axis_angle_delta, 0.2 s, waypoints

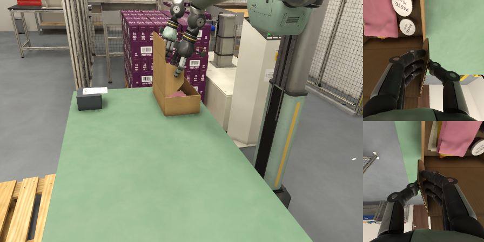R 550 -206 216, 34 6 -94, -14 99 1, 0, tips 0 -11 145, 23 4 145, 0 6 145, -23 10 147. L 541 86 213, 33 -3 -94, 10 99 0, 0, tips 0 11 144, 23 -4 145, 0 -6 145, -23 -8 146. Base. Camera 808 1181 587, -23 -85 -48, -97 24 4

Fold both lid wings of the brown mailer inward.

right position: -0.1 1.6 0.0; rotation: 0.00 0.01 -1.00 15.3; thumb: 0.0 0.8 -0.3; index: 0.0 -0.1 0.0; middle: 0.0 -0.3 -0.1; ring: 0.0 -0.3 -0.1
left position: 0.0 -1.6 0.1; rotation: 0.02 -0.02 1.00 14.9; thumb: 0.0 -0.7 -0.3; index: 0.0 0.2 -0.1; middle: 0.0 0.2 -0.1; ring: 0.0 0.2 -0.1
base: 0.1 0.0 0.0
